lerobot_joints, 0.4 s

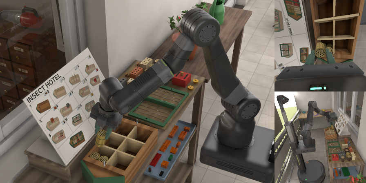R joints -47 37 84 -14 51 -33, 508 334 1011, 24 -1 -97, -97 3 -24, 36. Torso joints 492. Base. Camera -94 1282 1995, 35 -74 -58, -90 -43 0
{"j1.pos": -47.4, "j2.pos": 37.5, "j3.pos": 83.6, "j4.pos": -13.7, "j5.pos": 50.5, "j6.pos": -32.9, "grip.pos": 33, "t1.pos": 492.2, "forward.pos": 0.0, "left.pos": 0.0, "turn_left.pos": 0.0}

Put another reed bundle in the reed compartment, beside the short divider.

{"j1.pos": -47.3, "j2.pos": 38.8, "j3.pos": 84.6, "j4.pos": -14.1, "j5.pos": 48.2, "j6.pos": -32.2, "grip.pos": 24, "t1.pos": 492.2, "forward.pos": 0.1, "left.pos": -0.1, "turn_left.pos": 0.0}
